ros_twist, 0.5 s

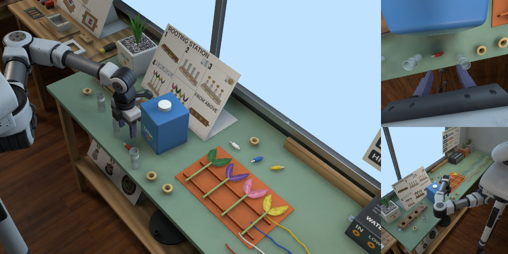R 599 3 140, 0 1 -100, 0 -100 -1, 56. Base. Camera 93 -808 1156, 49 49 -72, 75 -66 6

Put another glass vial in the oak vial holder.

twist: {linear: {x: -0.035, y: -0.106, z: -0.027}, angular: {x: 0.01, y: -0.01, z: 0.00}}
gripper: {position: 0.056}
cmd_vel: {linear: {x: 0.000, y: 0.000}, angular: {z: 0.000}}
